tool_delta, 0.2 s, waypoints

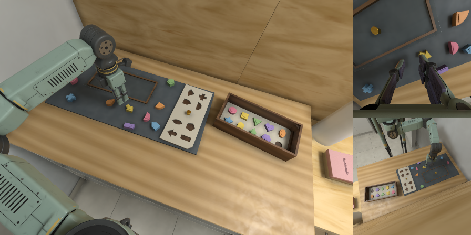R -193 584 423, 1 100 0, 72 -1 -69, 33. Base. Camera 660, 5 87 49, 100 -5 0

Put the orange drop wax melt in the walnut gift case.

R477470509501500501501 B500500500
